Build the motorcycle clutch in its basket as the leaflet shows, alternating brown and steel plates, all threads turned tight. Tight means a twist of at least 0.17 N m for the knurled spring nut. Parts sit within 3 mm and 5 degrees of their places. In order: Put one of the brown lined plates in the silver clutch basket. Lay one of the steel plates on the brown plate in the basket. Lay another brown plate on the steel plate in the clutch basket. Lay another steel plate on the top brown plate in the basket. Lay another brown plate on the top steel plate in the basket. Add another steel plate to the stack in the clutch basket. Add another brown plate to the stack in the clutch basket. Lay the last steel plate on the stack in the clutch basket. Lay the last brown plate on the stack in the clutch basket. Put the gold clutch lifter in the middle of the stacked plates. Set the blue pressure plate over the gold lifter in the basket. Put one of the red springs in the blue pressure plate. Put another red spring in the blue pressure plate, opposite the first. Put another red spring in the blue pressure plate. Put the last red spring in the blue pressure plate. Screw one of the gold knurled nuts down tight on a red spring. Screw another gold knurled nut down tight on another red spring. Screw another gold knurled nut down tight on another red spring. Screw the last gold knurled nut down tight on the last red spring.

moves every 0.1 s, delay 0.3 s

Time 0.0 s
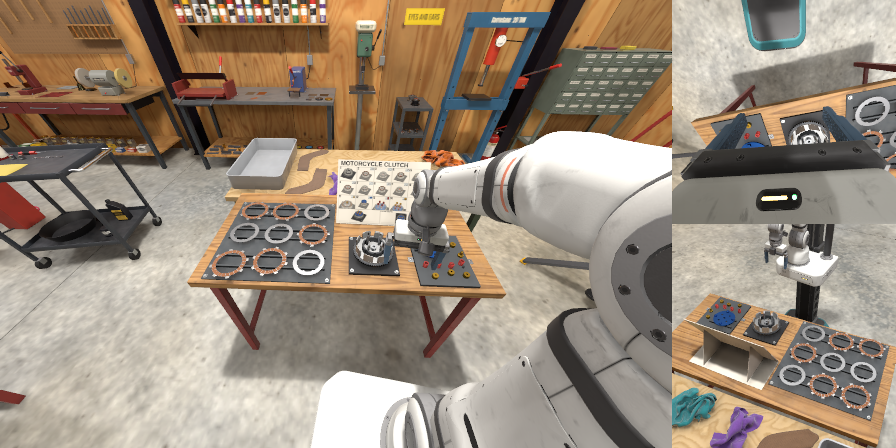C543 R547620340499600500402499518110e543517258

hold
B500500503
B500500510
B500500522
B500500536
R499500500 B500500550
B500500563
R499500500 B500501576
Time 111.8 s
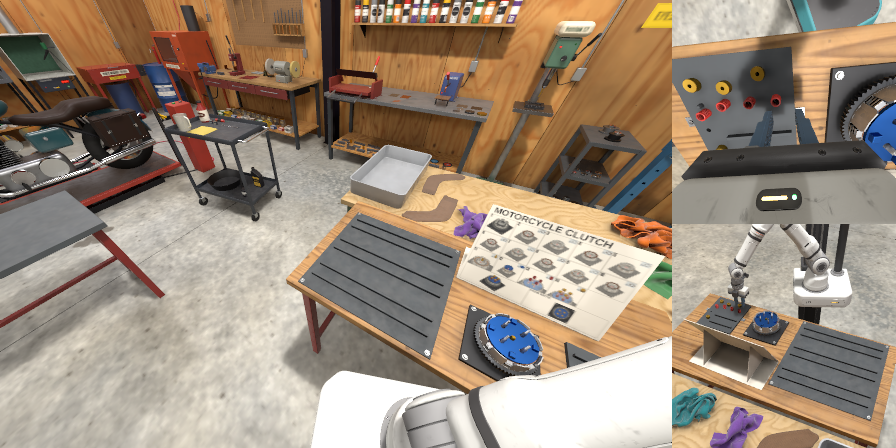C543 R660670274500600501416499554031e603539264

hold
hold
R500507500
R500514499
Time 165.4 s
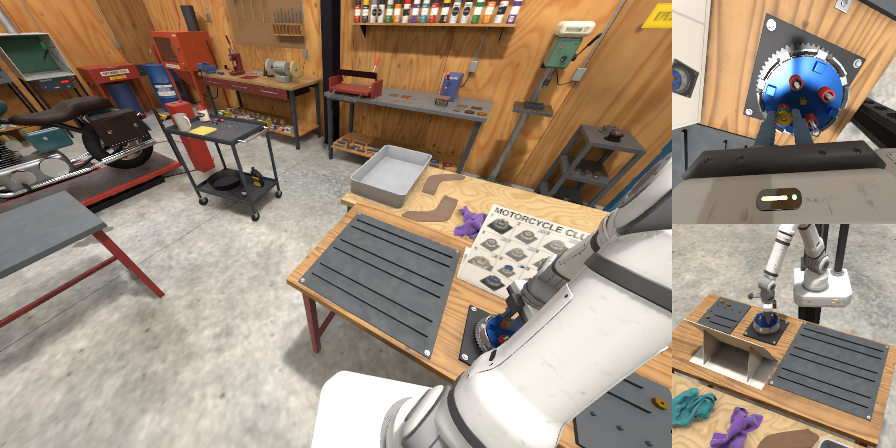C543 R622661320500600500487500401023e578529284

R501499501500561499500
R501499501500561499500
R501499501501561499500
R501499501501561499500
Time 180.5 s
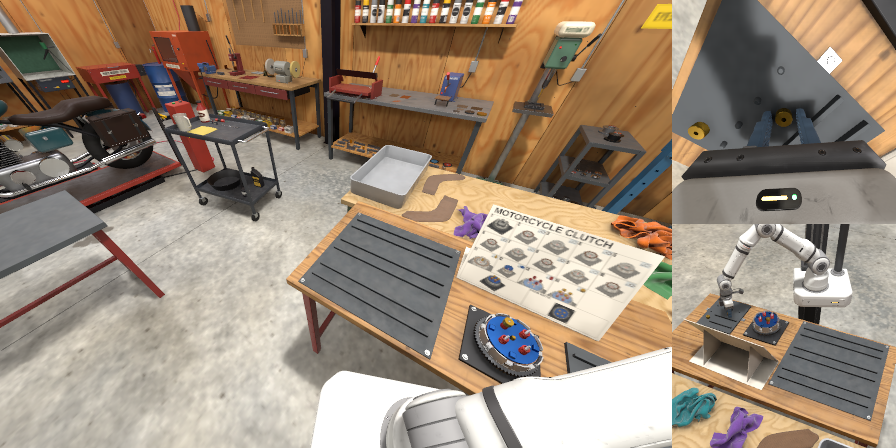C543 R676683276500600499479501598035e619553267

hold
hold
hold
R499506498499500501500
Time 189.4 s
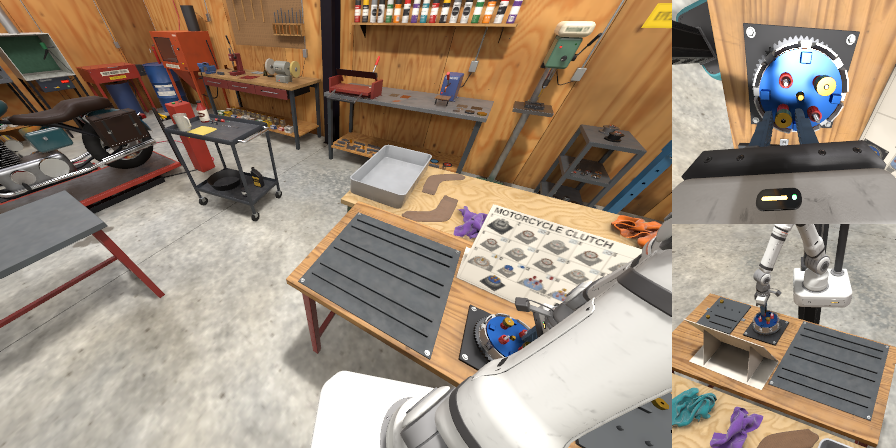C543 R626662303500600501520500598031e580527276

R500500500500440501500
R500500500500440500500
R500500499500440500500
R500500499500440500500
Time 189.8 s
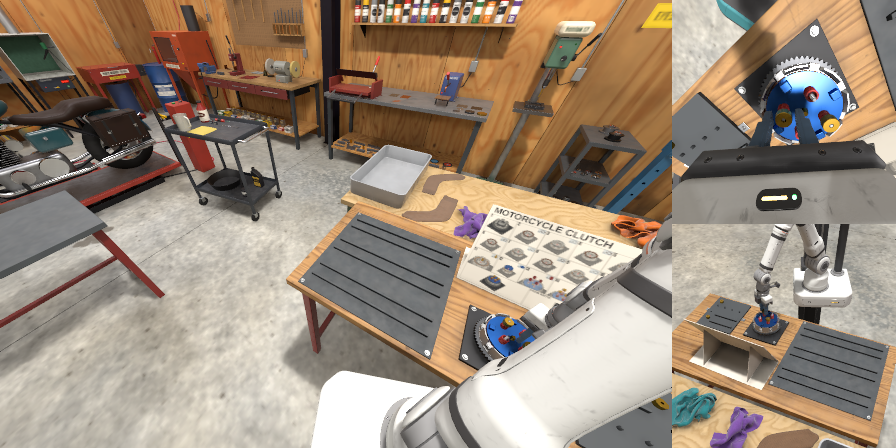C543 R626661303499600500438499578031e580527277

R500500500500440500500
R500500500500440500500
R500499500500440500500
R500499500500440500500
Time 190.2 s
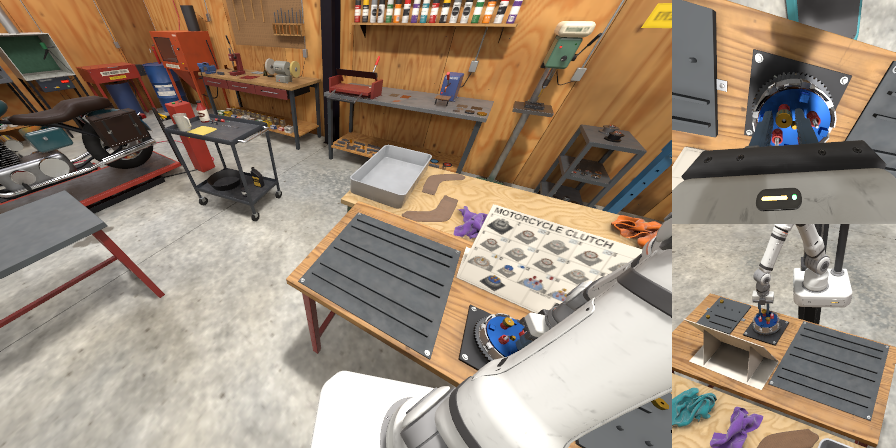C543 R626661303500600500400500492031e580527276

R500500500500440500500
R500500500500444500469
R500500500500464500500
R500500500500486500500
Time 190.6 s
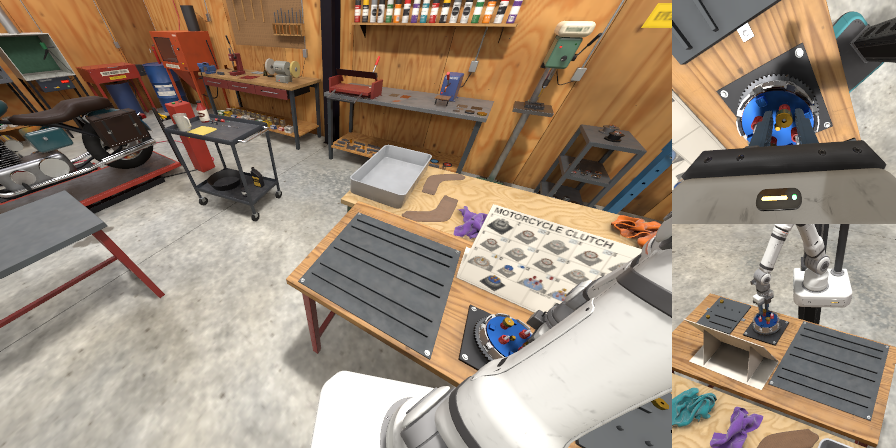C543 R626661303500600500442500419031e580527276

hold
hold
hold
hold
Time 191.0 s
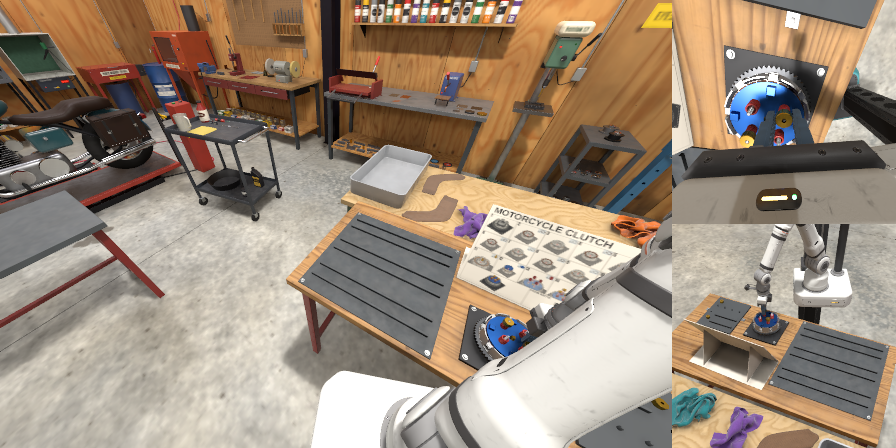C543 R626661303500600500471500404023e580527277

hold
R500500500500524500500
R500500500500548500500
R500500500500559500500
R500500500500560500500
R500500500500560500500
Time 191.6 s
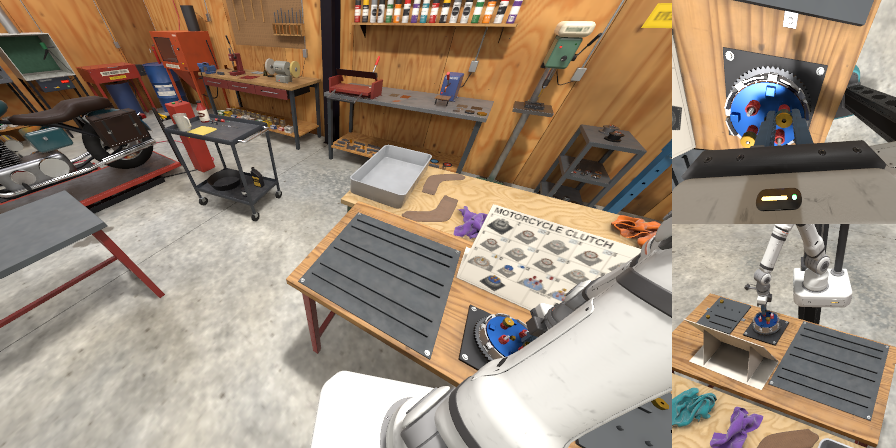C543 R626661303500600500450500413023e580527276

R500500500500560500500
R500500500500560500500
R500500500500561500500
R500500500500561499500
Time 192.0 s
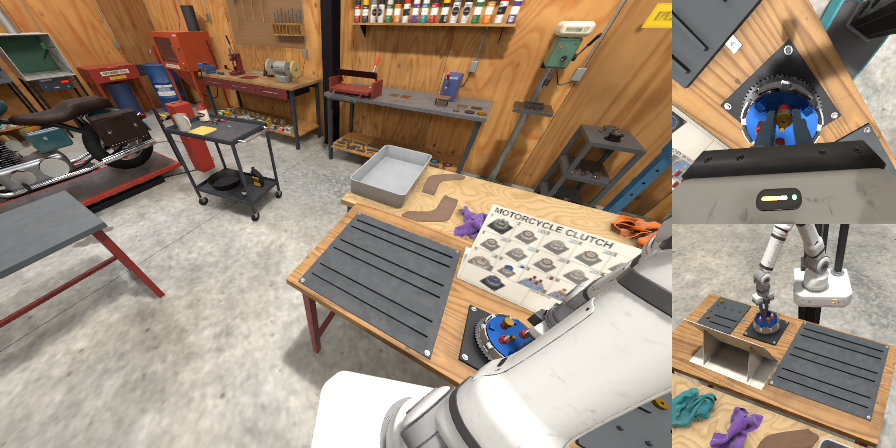C543 R626661303499600500402499482023e580527276

R500500500500560499500
R500500500500560500500
R500500500500560500500
R500500500500560500500
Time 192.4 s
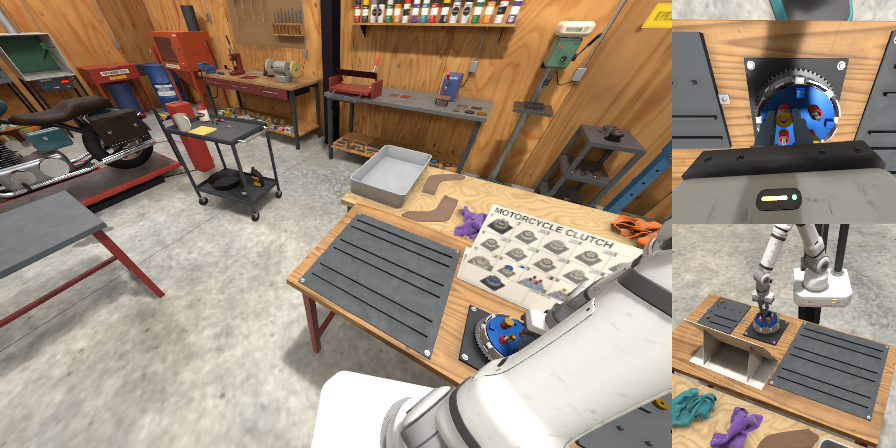C543 R626661303500600501431499572023e580527276

R500500500500560500500
R500500500500560500500
R500500500500560500500
R500500500499560500500
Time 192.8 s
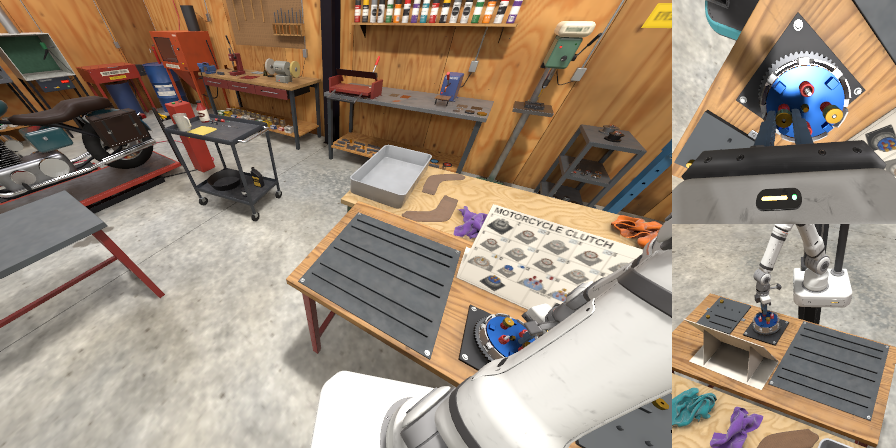C543 R626661303500600501499499600023e580527276

R500500500499561500500
R500500500500561499500
R500500500500560499500
R500500500500560499500
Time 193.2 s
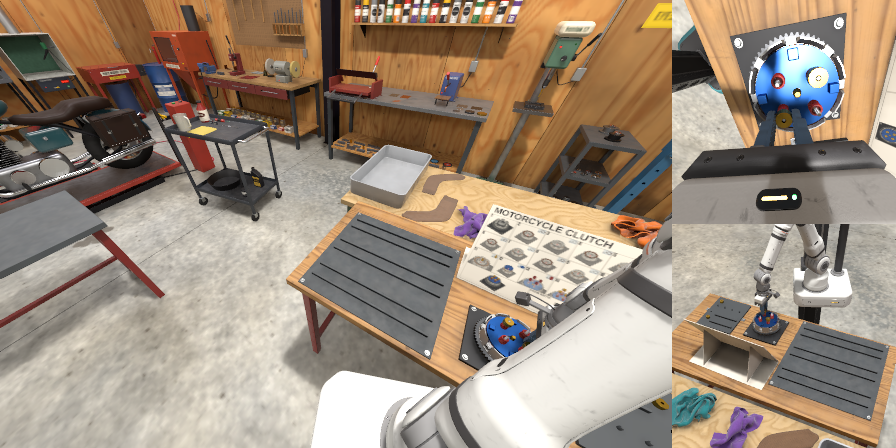C543 R626661303500600500576500565023e580527276

R500500500500560499500
R500500500500560499500
R500500500500556499510
R500500500499536499509
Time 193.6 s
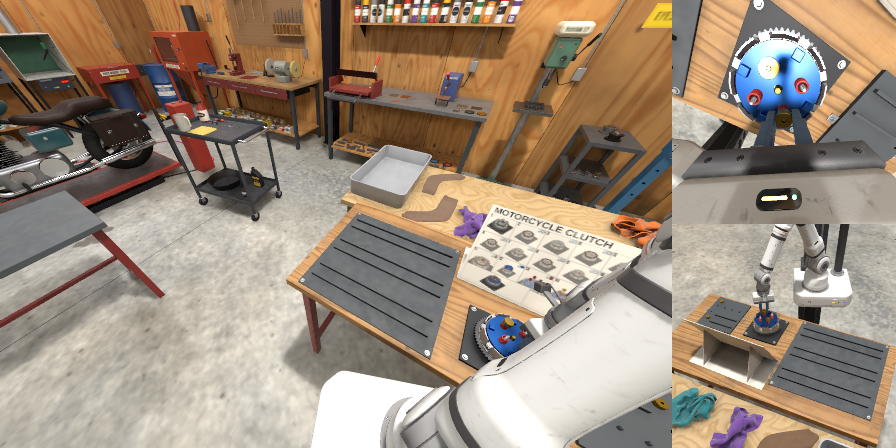C543 R626662303500600500596500472023e580527276

R500500500499514500500
hold
R501500500500496500500
R500500500500476499500
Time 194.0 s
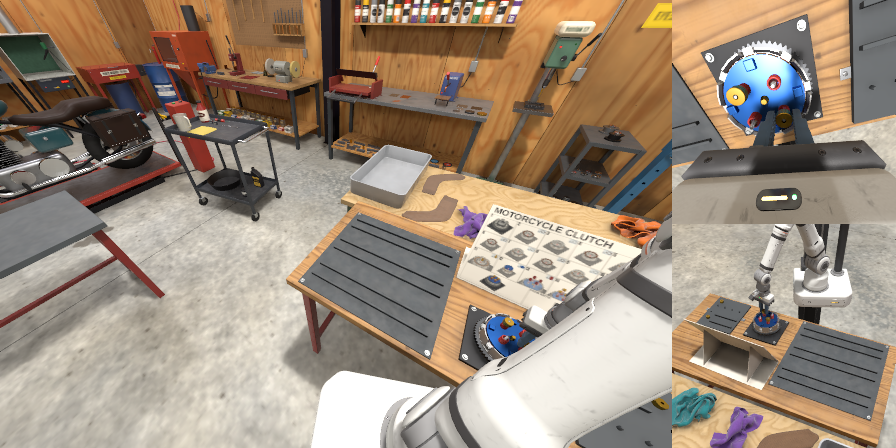C543 R626662303500600500569500427031e580527277

R500500500500454500500
R500500500500442500500
R501500500500440501500
R500499500500440501500
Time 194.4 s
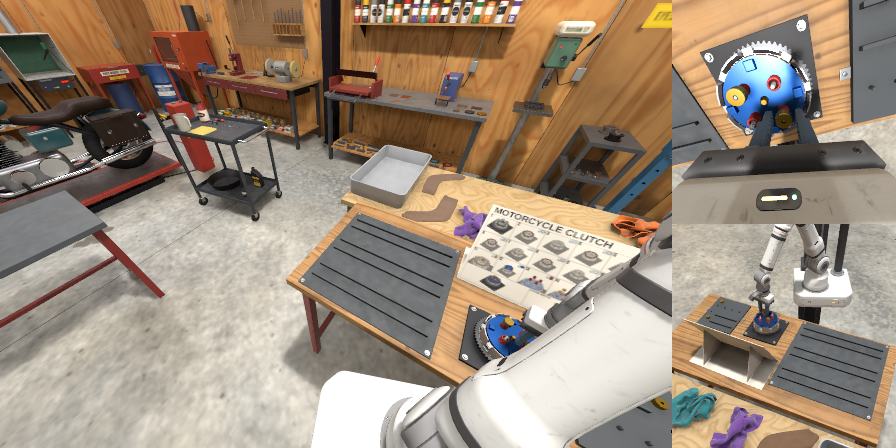C543 R626662303501600499588499453032e580527277

R500499500500440501500
R500500500501440500500
R500500500501440500500
R500500500500440500500
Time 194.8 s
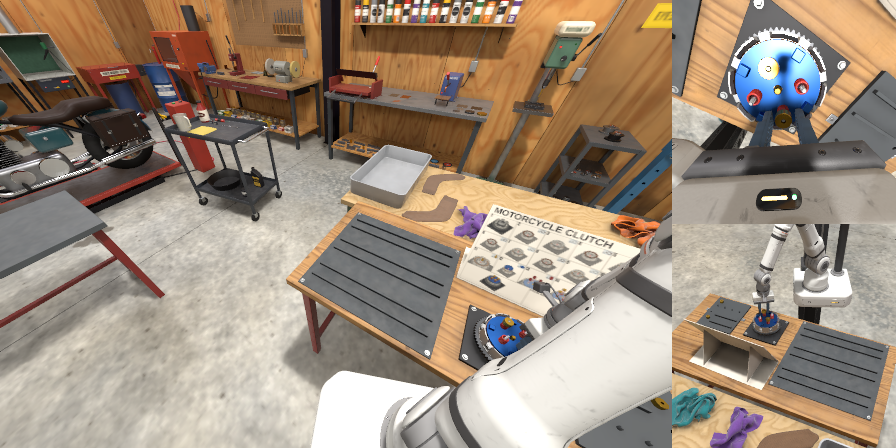C543 R626662303500600500596500527032e580527277

R499500500499439500500
R500500500500439501500
R500500500500440501500
R500500499500440500500
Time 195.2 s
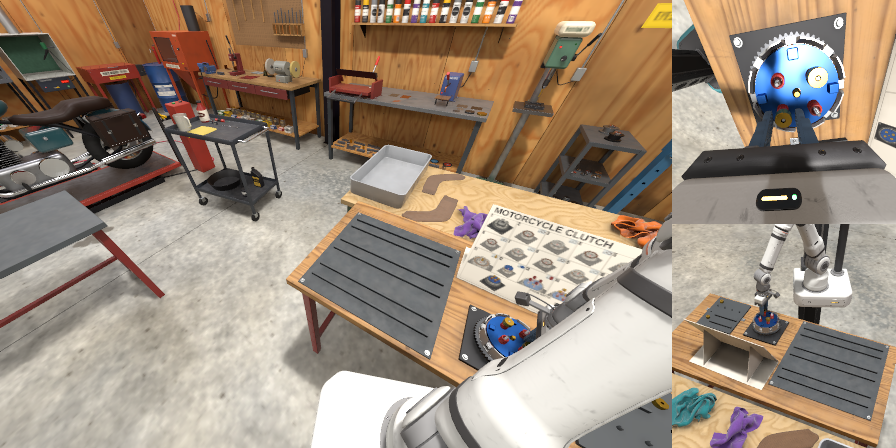C543 R626662303500600501541499591032e580527277

R500500500500440500500
R500499500500440500500
R500500500500440500500
R500500500500440500500
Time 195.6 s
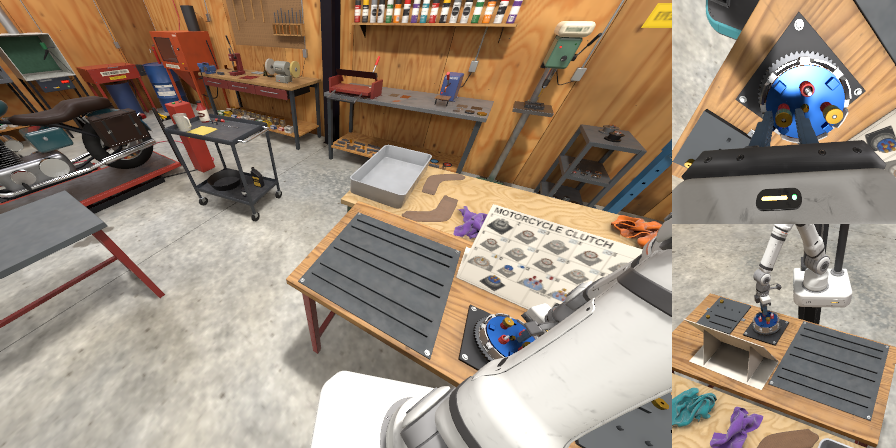C543 R626662303500600501456499590032e580527276

R500500500500440500500
R500500500500440500500
R500500500499440500500
R500500500499440500500
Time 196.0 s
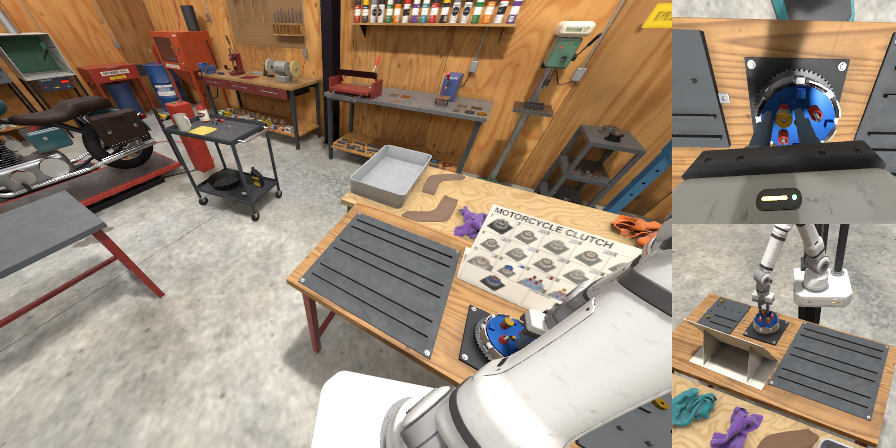C543 R626662303500600500403500524032e580527277

R500500500500440501500
R500500499500440501500
R500499499500443500469
R500499500500464500500
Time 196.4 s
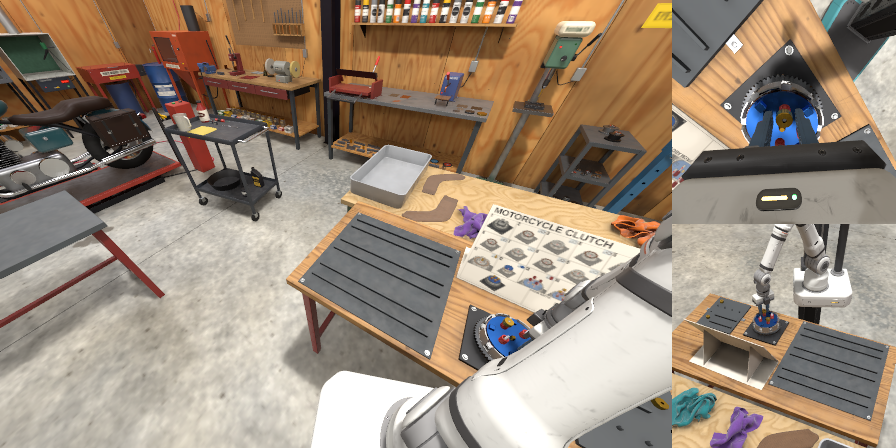C543 R626662303500600499419500442032e580527277

R500500500500486500500
hold
R500500500
hold
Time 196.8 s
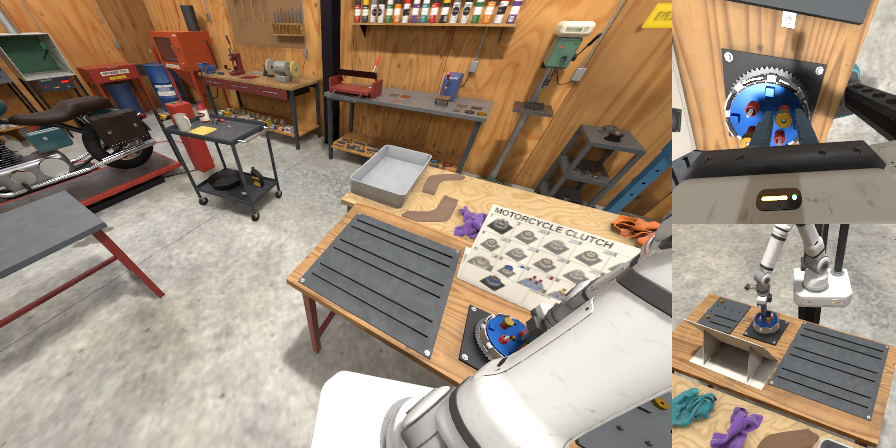C543 R626661303500600499470499405025e580527277

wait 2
R500500500500524500500
R500500500500549500500
R500500500500560500500
R500500500500560499500
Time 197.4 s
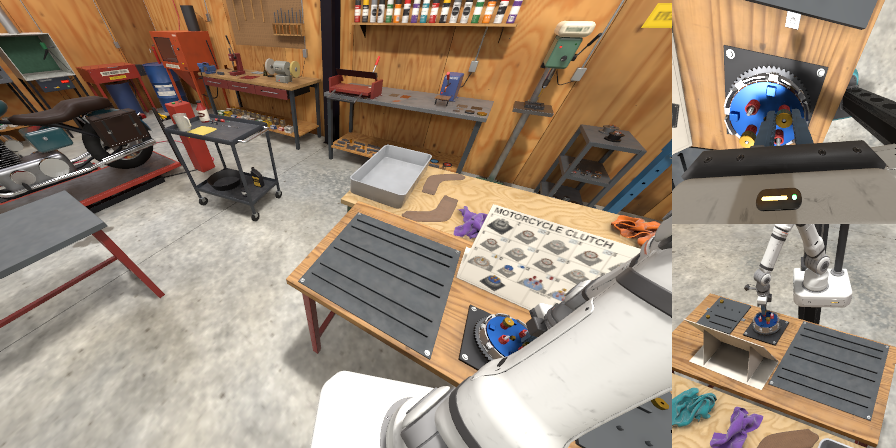C543 R626662303500600499468499405023e580527277

R500500500500560499500
R500500500500560500500
R500500500500560500500
R500500500500560500500
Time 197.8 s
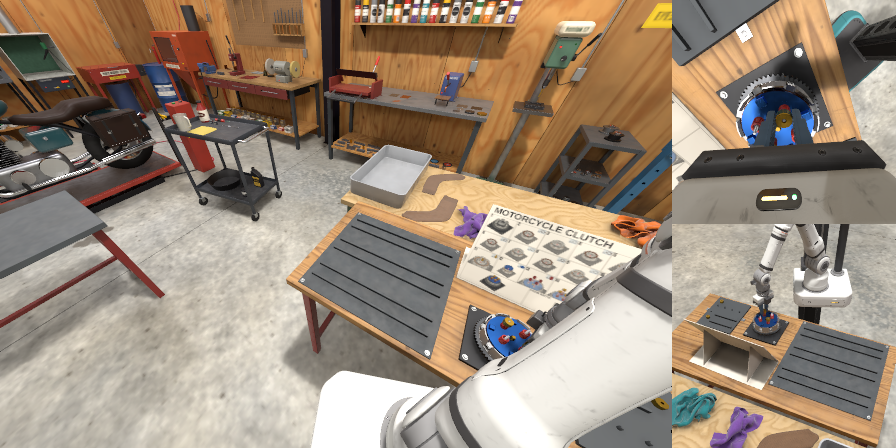C543 R626662303500600500408500462023e580527277

R500500500500560499500
R500500500500560499500
R500500500500560500500
R500500500500561500500
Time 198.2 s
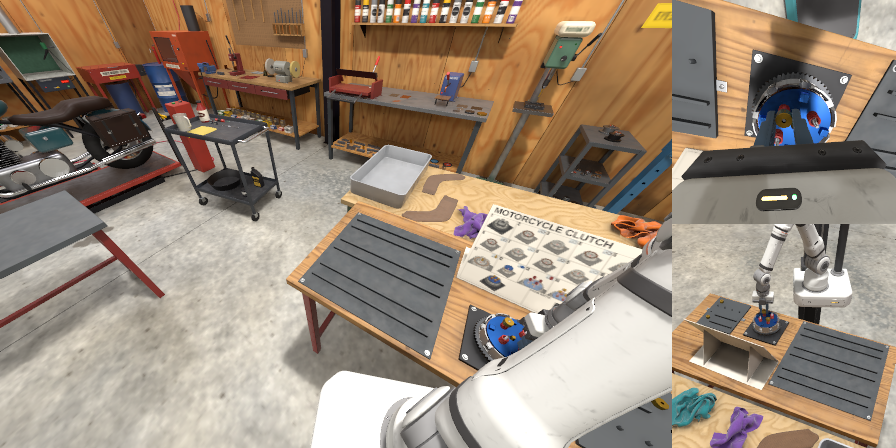C543 R626662303499600500411499546023e580527276

R501501500500561500500
R501501500500560500500
R501501500500560499500
R501501500500560499500
